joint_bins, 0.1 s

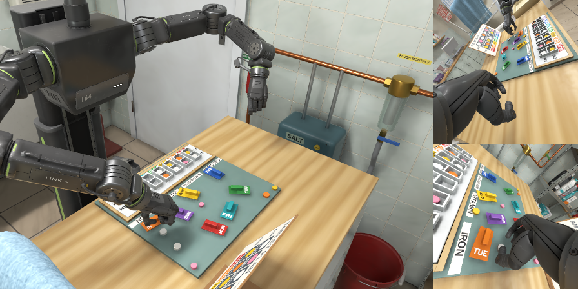R joints 97 52 -118 101 104 -32 -22, 519 -165 38, -1 0 -100, 49 87 -1, 11, tips 14 23 91, 14 56 91, 6 37 62, -8 34 55, -18 33 49. L joints 115 78 -120 106 118 -54 -44, 469 315 132, 0 0 -100, -50 87 0, 10, tips 15 -24 91, 15 -55 92, 5 -36 62, -8 -34 55, -18 -33 50. Torso joints 696. Base. Camera 967 -589 699, -47 68 -57, 80 60 5

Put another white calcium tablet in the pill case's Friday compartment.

126 127 128 127 127 129 127 34 128 128 128 128 128 128 128 128 128 128 128 128 128 128 128 128 128 128 128 128 128 128 30 128 128 128 128 128 128 128 128 128 128 128 128 128 128 128 128 128 128 128
